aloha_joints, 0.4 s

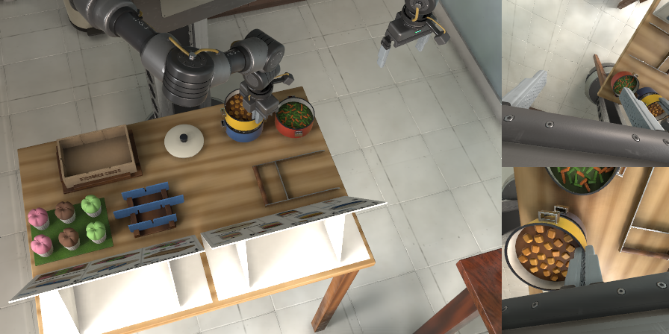R joints 95 -10 -109 103 -69 1 -80, 383 49 118, -1 0 -100, 98 20 -1, 4. L joints -38 140 32 106 -61 31 145, 496 394 331, 0 0 -100, 0 -100 0, 110. Torso joints 779. Base. Camera 1167 -431 1475, -42 25 -87, 46 89 3
[-0.667, 2.450, 0.567, 1.853, -1.072, 0.536, 2.526, 1.00, 1.655, -0.177, -1.906, 1.793, -1.208, 0.013, -1.388, 0.03, 0.779, 0.000, 0.000, 0.000]

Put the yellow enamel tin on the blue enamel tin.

[-0.667, 2.450, 0.567, 1.855, -1.072, 0.536, 2.527, 1.00, 1.621, -0.181, -1.929, 1.772, -1.198, -0.013, -1.382, 0.00, 0.779, 0.000, 0.000, 0.000]
